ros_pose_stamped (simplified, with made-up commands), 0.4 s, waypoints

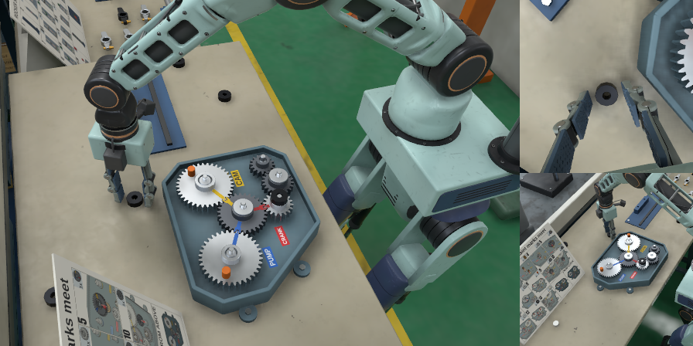R 575 -105 24, -1 0 -100, -88 48 1, 48. Base. Camera 605 551 828, -27 -60 -75, -94 34 7
pose: {position: {x: 0.5748, y: -0.1046, z: 0.0241}, orientation: {x: 0.511, y: -0.860, z: -0.001, w: 0.004}}
gripper: {position: 0.0483}
base: {forward: 0.0000, left: 0.0000, turn_left: 0.000}

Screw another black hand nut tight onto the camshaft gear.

pose: {position: {x: 0.5747, y: -0.1047, z: 0.0242}, orientation: {x: 0.507, y: -0.862, z: -0.001, w: 0.004}}
gripper: {position: 0.0183}
base: {forward: 0.0002, left: -0.0002, turn_left: 0.000}
